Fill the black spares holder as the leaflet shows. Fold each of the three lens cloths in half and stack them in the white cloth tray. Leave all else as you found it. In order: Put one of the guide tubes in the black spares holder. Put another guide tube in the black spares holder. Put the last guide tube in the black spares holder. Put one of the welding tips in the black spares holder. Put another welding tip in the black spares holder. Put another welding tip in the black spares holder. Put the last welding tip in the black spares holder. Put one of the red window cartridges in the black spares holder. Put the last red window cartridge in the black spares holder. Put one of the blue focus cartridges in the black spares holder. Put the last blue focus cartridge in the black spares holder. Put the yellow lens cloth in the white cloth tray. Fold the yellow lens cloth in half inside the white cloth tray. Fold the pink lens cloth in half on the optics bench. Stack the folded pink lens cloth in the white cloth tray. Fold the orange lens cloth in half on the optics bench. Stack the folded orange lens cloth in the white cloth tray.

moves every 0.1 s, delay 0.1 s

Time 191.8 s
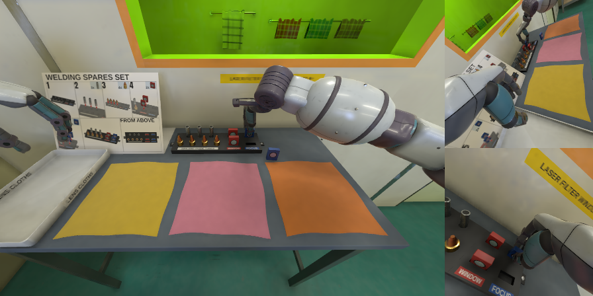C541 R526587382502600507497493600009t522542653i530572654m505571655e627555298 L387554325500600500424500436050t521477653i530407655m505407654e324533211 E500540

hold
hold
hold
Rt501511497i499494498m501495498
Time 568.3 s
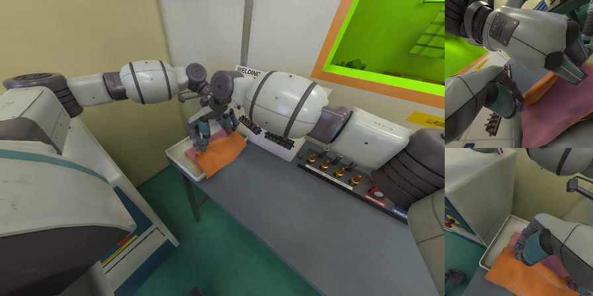C546 R477603353501592462425526561000t521550652i529569654m506567653e582549283 L505602381533594496434526570000t521451652i530433654m506434653e376548349 E542545

R495503504 L495503505
R497502503 L497502503
hold
hold
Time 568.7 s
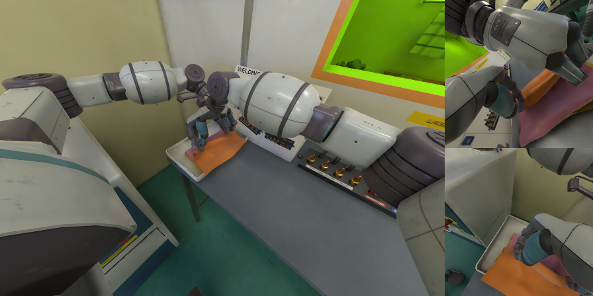C546 R475604355502592462425527561000t521550652i529569654m506567653e579549285 L504603383533594495434527570000t521451652i530433654m506434653e376548349 E542545

hold
hold
hold
L500500500500500499500
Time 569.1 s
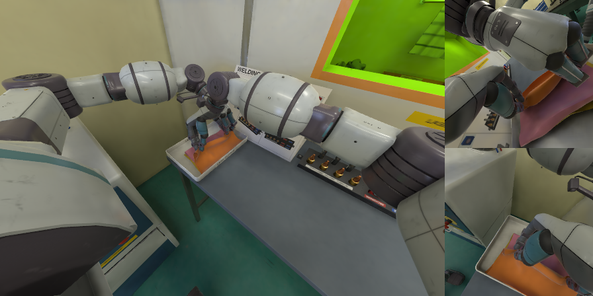C546 R475604355502592462425527561000t521550652i529569654m506567653e579549285 L504603383533594495434527570000t521451652i530433654m506434653e376548349 E542545

R500500500499500500500
hold
hold
hold
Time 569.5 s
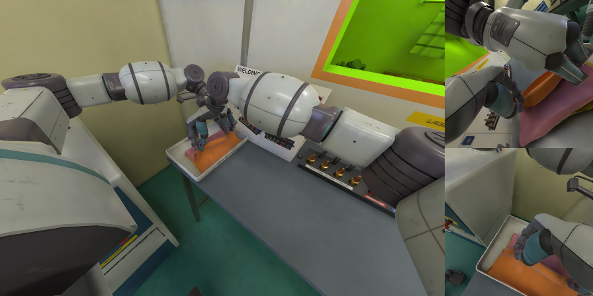C546 R475604355502592461425527561000t521550652i529569654m506567653e579549285 L504603383534594495434527570000t521450652i530433654m506434653e376548348 E542545

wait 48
R499501501 L499500501
R498501502 L498501502
R496502504500499499500 L496502504499500500500
R494503505501499498500 L494504505498500500500
R493504506501499497500 L493504506497501500500e501497501
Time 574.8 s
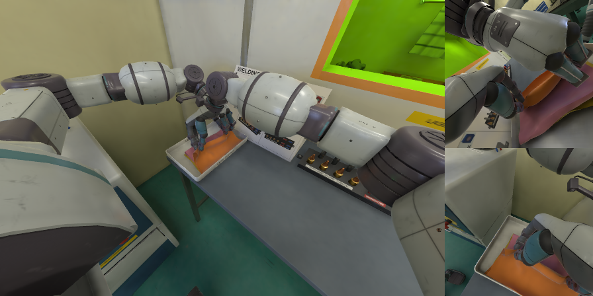C546 R474605356503592461425528560000t521550652i529569654m506567653e577549286 L502603384534594495434528570000t521450652i530433654m506434653e375548348 E542545

R493505507501500497500 L493505507497501500500e503499502
R493505507500500497500 L494504508
R492505507 L493506507497500501500
R492505506501499498500 L493505507
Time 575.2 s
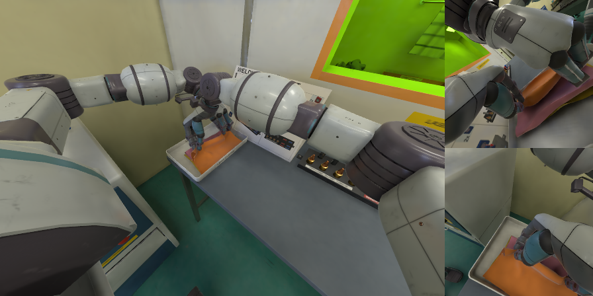C546 R471607359507592461426530560000t521550652i529569654m506567653e572549288 L500606386534594491435530570000t521450652i530433654m506434653e376549349 E542545

R493505506501499497500 L493505507497500500500
R493505505e488494506 L494505506498501500500
R494504506500500498500e489495505 L494505505498501500500
R496503504501500498500 L496504504
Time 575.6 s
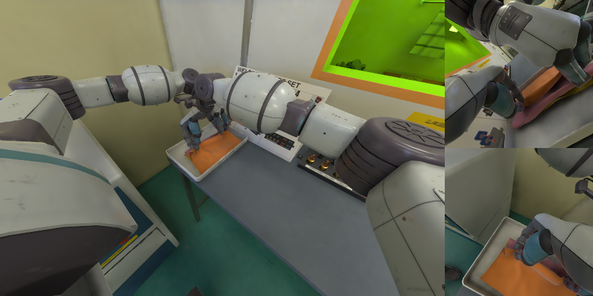C546 R468609361510592462426533559000t520550652i529569654m506567653e567547291 L497608389534593487435533569000t521450652i530433654m506434653e377550349 E542545

R497502503 L497503503499500501500
hold
hold
R500500500
hold
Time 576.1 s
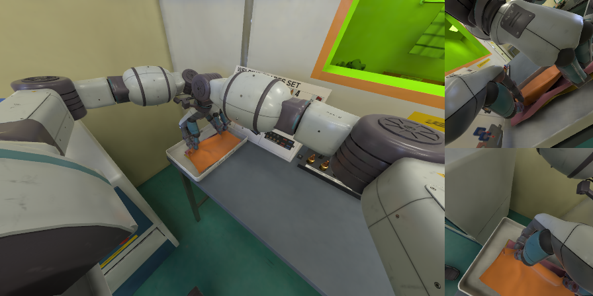C546 R467610362511592463427533560000t520550652i529569654m506567653e565547292 L496608390533593486435533569000t521450652i530433654m506434653e378550350 E542545

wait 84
R499501500501500498500 L499502501498500500500
R498503501502500497500 L499503502497500501500
R497504501504500496500 L499505503497500502500
R497505501505500495500 L499505503497499503500
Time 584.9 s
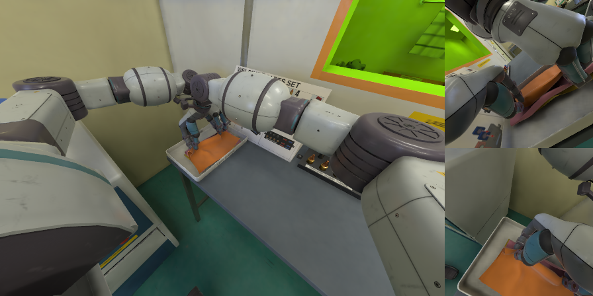C546 R467610362513592464428534560000t520550652i529569654m506567653e565546292 L496609390533593484435534568000t521450652i530433654m506434653e378551350 E542545

R497504500504500495500 L498505503496499503500
R497503500503500496500e496502501 L498503502497500503500
R498502501502500498500 L499502502
hold
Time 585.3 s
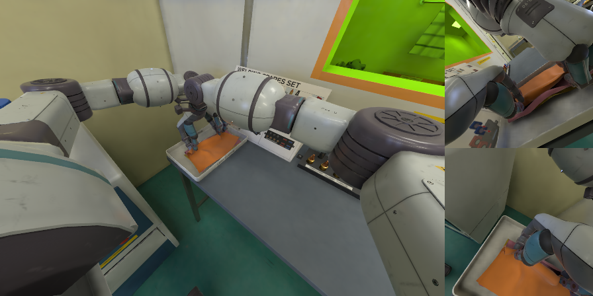C546 R466612363519593469430535562000t520550652i529569654m506567653e563545293 L495611391529594480433535566000t521451652i530433654m506434653e381552351 E542545

hold
hold
hold
hold
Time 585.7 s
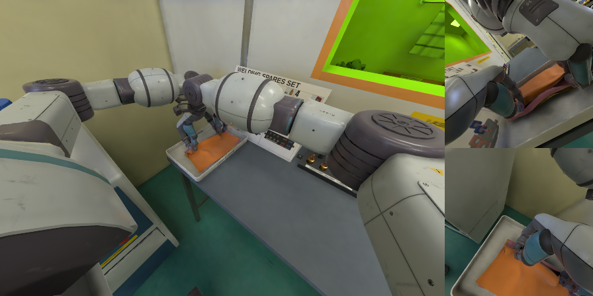C546 R466612363519593470430535562000t520550652i529569654m506567653e563546293 L495611391529594480433534566000t521450652i530433654m506434653e381552351 E542545

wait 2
Rt502502499i500497499m500502500 Lt501498499i499502499m500498500
Rt501492500i500506500m500510501 Lt501508500i499492500m500490501
Rt501483501i500515500m500514501 Lt500516501i500484500m500483501
Rt500482501i500516501m500514501 Lt500518502i500483501
Rt500487501m500510501 Lt500512501m500490501
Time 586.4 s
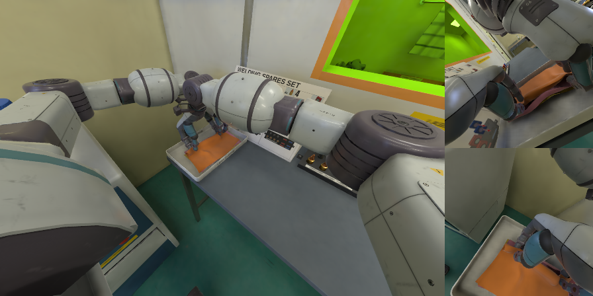C546 R466612363519593470430535562011t521543653i529574654m506575654e563546293 L495611391529594480433534566011t522457652i530426654m506424654e381552351 E542545

Rm500505500 Lt500506500m500496500
hold
hold
hold
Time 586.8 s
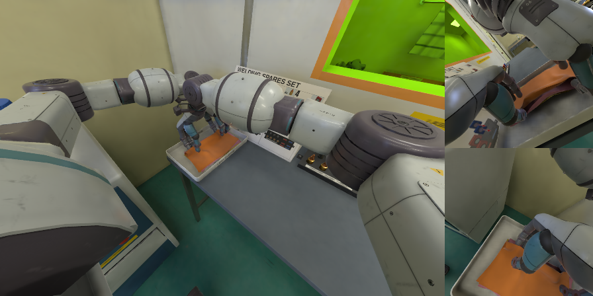C546 R466612363519593470430535562033t521531653i529585655m506585654e563546293 L495611391529594480433534566034t521469653i530415655m506415654e381552351 E542545

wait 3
R500499500
R500498500 L500499500
R500498500 L500498500
R500498500 L500497500
R500497500 L500497500
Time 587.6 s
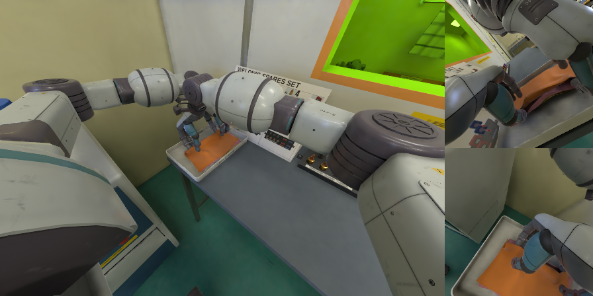C546 R466612363519593470430535562033t521531653i529585655m506585654e563545293 L495611391529594480433534566034t521469653i530415655m506415654e381552351 E542545

R500497500 L500497500
hold
hold
hold
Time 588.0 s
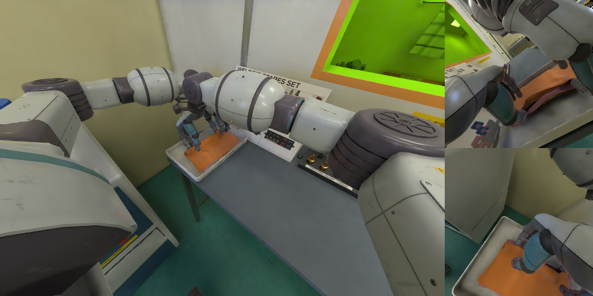C546 R466611363519593470430535562033t521531653i529585655m506585654e563545293 L495609391529594480433534566034t521469653i530415655m506415654e381552351 E542545

R499499501i500501500m500501501 L499500500t500502500i500498500m500498500
R498498502t500496500i500505500m500505501 L499499501t500506500i500494500m500494500
R496495503t500492500i500508500m500508500 L498498502t500509500i500491500m500491500
R495493504t500490500i500510500m500510500 L497497503t500511500i500489500m500489500
R495488504t500490500i500509500m500509500 L495495504
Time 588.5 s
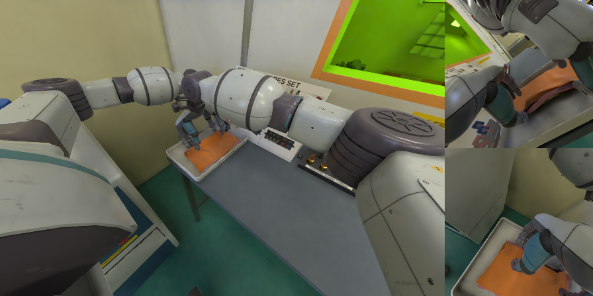C546 R465610364519593470430535562045t521526653i529591655m506591655e562545293 L495609392529594480433534566048t521476653i530408655m506408654e381552351 E542545

R496484503m500506500 L495494504
R498480501502500501500 L495491504500498501500
R501478499503501502500 L496489504500496502500
R506475494504502502500e518486494 L497486504501494504500
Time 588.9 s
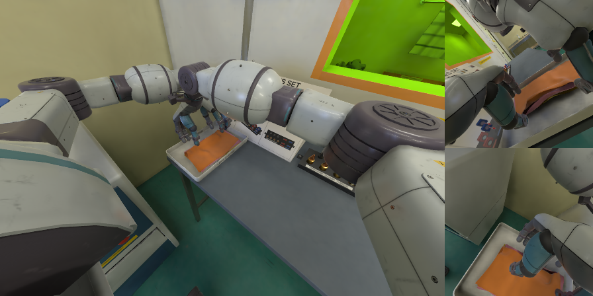C546 R464602365518594472430533563060t521518653i530598655m506599655e562541293 L492606393528594481431534564060t521482653i530402655m506402654e379551351 E542545

R509474490505502503500e524485492 L498485503502493505500
R514475487505502503500 L497483502502493505500
R517478484505501503500 L497483502502492504500
R521480484505501503500 L496483504502492504500
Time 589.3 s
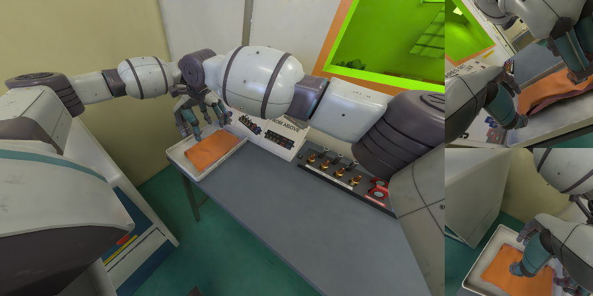C546 R468593361514596477430526567060t521518653i530598655m506599655e569537290 L491600395524596485424528559060t521482653i530402655m506402654e377548350 E542545

R523483484505502503500 L494484505502492505500
R527489485505502503500e537497480 L494485506502493505500
R529492485505502503500e536499479 L493487507502493505500
R530495486505502503500e536502477 L492487507502493505500
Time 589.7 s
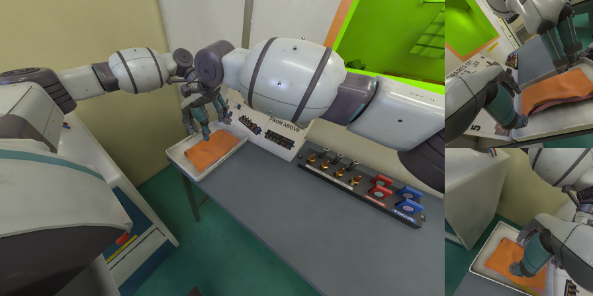C546 R477587355510598485431518570060t521518653i530598655m506599655e584534283 L489594397518598490417521551060t521482653i530402655m506402654e374545347 E542545

R529495486505501504500e535504476 L492486507502492505500
R529496486504501504500 L492487507502493504500
R529496487504502503500 L492488507501493504500
R526495489504502502500 L493488507501493504500
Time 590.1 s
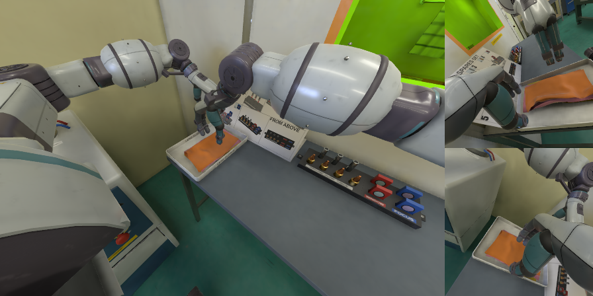C546 R489585350505600492432509573060t521518653i530598655m506599655e598536273 L485589400513599494411514543060t521482653i530402655m506402654e372542346 E542545

R523496490504501502500 L494490506502494504500
R519497490503501502500 L495492505502495503500
R517498492502501502500 L495493504501496503500
R514498494502501501500e512500487 L496493503501497502500
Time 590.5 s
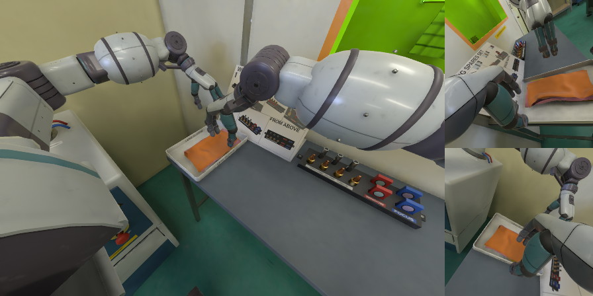C546 R498583346502600498433503575060t521518653i530598655m506599655e608538264 L483585402508600497407509535060t521482653i530402655m506402654e370541345 E542545

R511498495502500501500e511499488 L497495503501497502500
R508498496 L498496502
R505500497 L499498501500499501500
R503500499500500500500
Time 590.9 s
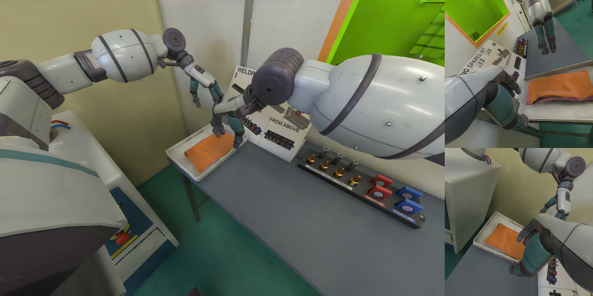C546 R502583344500600500434500575060t521518653i530598655m506599655e613539260 L482583404506600498406506532060t521482653i530402655m506402654e370540345 E542545

hold
hold
hold
R501498497t500498500i500502500m500502500 L498498498t500503500i500497500m500497500
R502495492t500495500i500506500m500505500 L496495495t500506500i500494500m500494500
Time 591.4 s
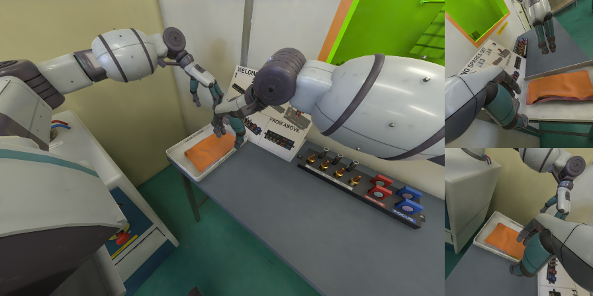C546 R502583344500600500434500575060t521518653i530598655m506599655e613539259 L482583404506600498405506532060t521482653i530402655m506402654e370540345 E542545

R505491485t500491500i500509500m500508500 L493490491t500509500i500491500m500491500
R506488478t500489500i500510500m500510500 L490486487t500511500i500490500m500490500
R509485472t500489500i500511500m500511500 L487481484t500512500i500489500m500489500
R509482469t500489500i500511500m500511500e516488480 L486479481t500512500i500489500m500489500
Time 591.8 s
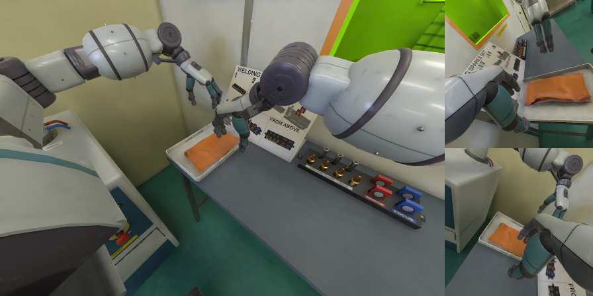C546 R504579337500600500434500575080t521508654i530609655m505608655e616537255 L478579400506600498405506532081t521493653i530391655m505391654e367538342 E542545

R511481467m500508500e516486478 L485478480
R510482467i500504499e514487479 L485479481
R509484470t501498500e512490481 L486481483
R508486475e511492483 L488484485
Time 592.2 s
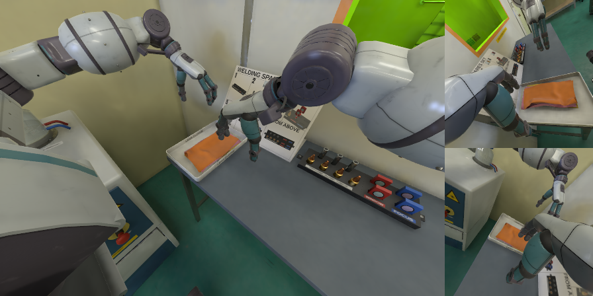C546 R508572324500600501434500575099t521498654i530618655m505618655e623533247 L472570392506600499405506532100t521503653i530382655m505382654e360534336 E542545

R506490482e508493487 L491489489
R504493489 L495492493
R502497495 L497496497
L499499500
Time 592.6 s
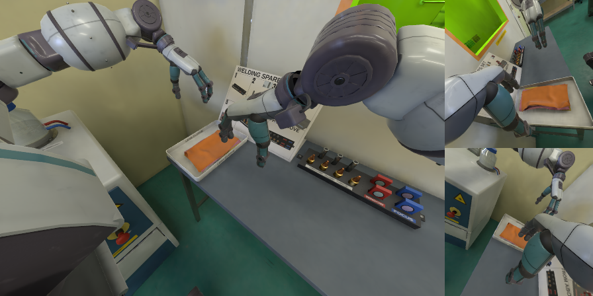C546 R510568317500600501434500575100t522497654i530618654m505618655e626530241 L469565388506600498405506532100t521503653i530382655m505382654e356531332 E542545

hold
hold
hold
hold
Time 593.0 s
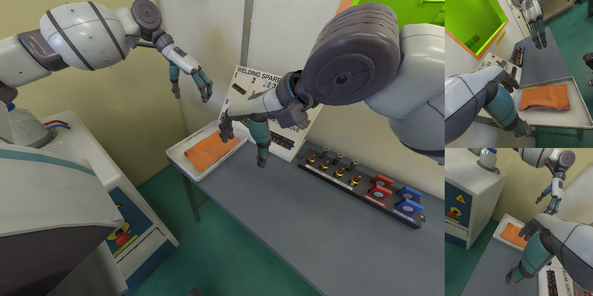C546 R510568317500600500434500575100t522497654i530618654m505618655e626530241 L469565388506600498405506532100t521503653i530382655m505382654e356531332 E542545

hold
hold
hold
hold
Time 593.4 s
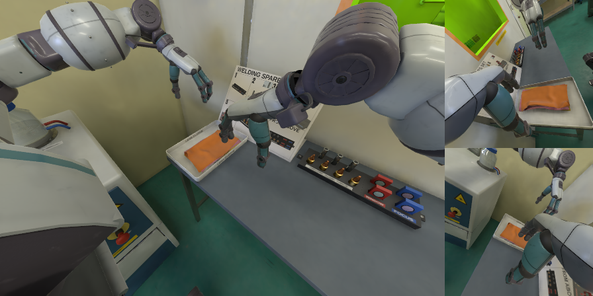C546 R510568317500600500434500575100t522497654i530618654m505618655e626530241 L469565388506600498405506532100t521503653i530382655m505382654e356531332 E542545

hold
hold
hold
hold
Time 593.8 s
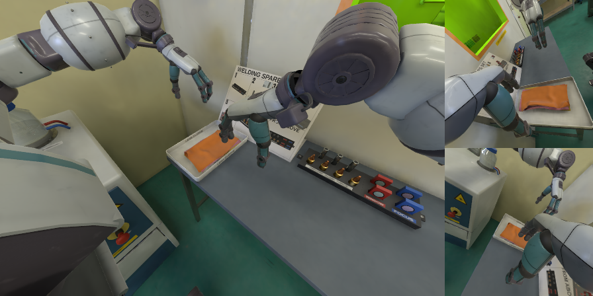C546 R510568317500600500434500575100t522497654i530618654m505618655e626530241 L469565388506600498405506532100t521503653i530382655m505382654e356531332 E542545

done
